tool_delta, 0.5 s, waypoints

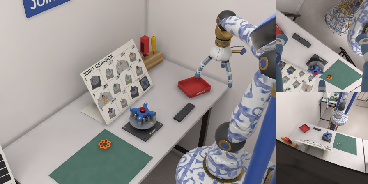R 332 792 1119, 0 100 0, -50 0 -86, 142, tips 0 -82 147, 71 41 147, -71 41 147. Base. Camera 1148, 0 62 78, 100 0 0

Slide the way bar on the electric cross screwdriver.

R500500500 B514383640
